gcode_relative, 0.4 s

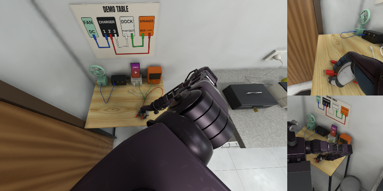R 265 -183 864, -21 58 -79, 96 29 -4, 13, tips 12 21 104, 12 58 105, 6 36 62, -8 33 55, -18 33 49. Base. Head -42 60. Camera 99 -48 1559, 37 -33 -87, -67 -74 0

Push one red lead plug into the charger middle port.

G91 G1 X0.1 Y-0.2 Z18.1
